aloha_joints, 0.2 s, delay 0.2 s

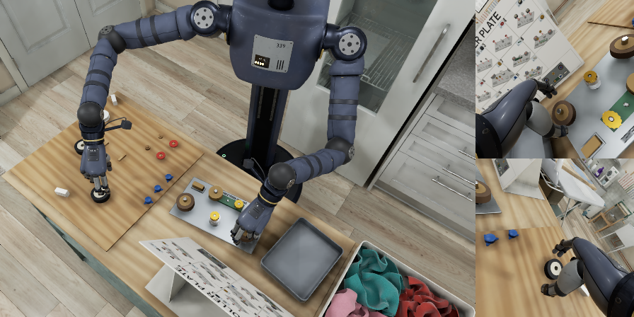R joints 40 71 -46 92 77 -49 -2, 555 -428 74, 0 0 -100, 96 28 0, 72, tips 15 4 124, 24 90 125, 6 90 125, -9 40 66, -21 39 59. L joints 42 12 -36 90 29 -80 9, 609 45 76, 0 0 -100, -87 49 0, 72, tips 15 -4 124, 24 -90 125, 6 -91 125, -10 -40 67, -22 -39 60. Torso joints 710. Base. Camera 1061 75 1075, -57 -9 -82, -23 97 5
[0.726, 0.209, -0.623, 1.566, 0.503, -1.395, 0.161, 0.75, 0.015, -0.004, 0.124, 0.024, -0.090, 0.125, 0.006, -0.091, 0.125, -0.010, -0.040, 0.067, -0.022, -0.039, 0.060, 0.690, 1.248, -0.804, 1.603, 1.341, -0.852, -0.032, 0.75, 0.015, 0.004, 0.124, 0.024, 0.090, 0.125, 0.006, 0.090, 0.125, -0.009, 0.040, 0.066, -0.021, 0.039, 0.059, 0.710, 0.000, 0.000, 0.000]

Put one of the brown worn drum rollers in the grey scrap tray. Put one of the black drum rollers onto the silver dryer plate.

[0.725, 0.209, -0.623, 1.567, 0.504, -1.396, 0.161, 0.75, 0.015, -0.004, 0.124, 0.023, -0.090, 0.125, 0.006, -0.091, 0.125, -0.010, -0.040, 0.067, -0.022, -0.039, 0.059, 0.724, 1.150, -0.812, 1.471, 1.213, -0.858, 0.084, 0.75, 0.015, 0.003, 0.124, 0.024, 0.090, 0.125, 0.006, 0.090, 0.125, -0.010, 0.040, 0.065, -0.021, 0.039, 0.060, 0.711, 0.000, 0.000, 0.000]
